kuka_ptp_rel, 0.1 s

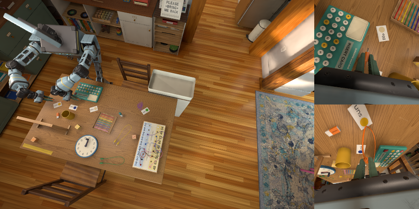R joints 126 27 -94 66 -57 74 114, 625 -94 168, -9 52 -85, -98 -19 -1, 12. L joints 132 5 -114 71 92 -100 151, 579 120 108, 1 52 -85, 100 -1 1, 12. Torso joints 332. Base. Camera 1075 943 1417, -35 2 -94, -5 100 4

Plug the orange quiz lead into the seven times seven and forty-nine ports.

R: PTP_REL {A1 2.13, A2 -1.86, A3 -0.55, A4 -0.85, A5 -1.35, A6 4.38, A7 -3.90}
R: GRIP(0.0)
L: PTP_REL {A1 1.31, A2 1.69, A3 2.29, A4 0.50, A5 1.80, A6 -0.70, A7 1.18}
L: GRIP(0.0)
